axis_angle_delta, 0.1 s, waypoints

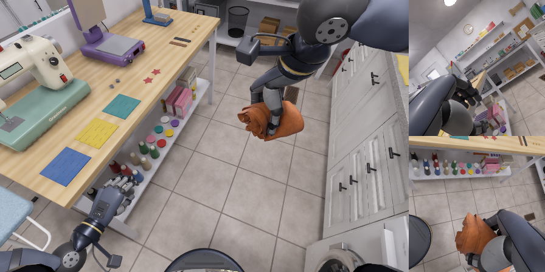R 388 -131 443, -40 -14 -91, 85 31 -42, 20, tips 16 28 125, 21 63 126, 4 63 125, -13 58 122, -28 59 109. L 351 226 161, 63 -23 -75, -70 26 -67, 32, tips 15 -23 124, 21 -70 125, 4 -70 125, -12 -71 122, -27 -73 109. Base. Head 0 54. Camera 124 0 766, 59 0 -81, 0 -100 0

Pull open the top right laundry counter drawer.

right position: -0.1 0.1 0.0; gripper: 1.8; thumb: 0.0 0.2 0.0; index: 0.0 -0.1 -0.1; middle: 0.0 0.0 -0.1; ring: 0.0 0.0 -0.1; little: 0.0 0.0 0.0
left position: 0.0 -0.1 0.0; rotation: 0.78 0.46 -0.41 0.2; gripper: 3.2; thumb: 0.0 0.0 0.0; little: 0.0 0.0 0.0
base: 1.0 0.0 0.0
head: -0.7 -0.4
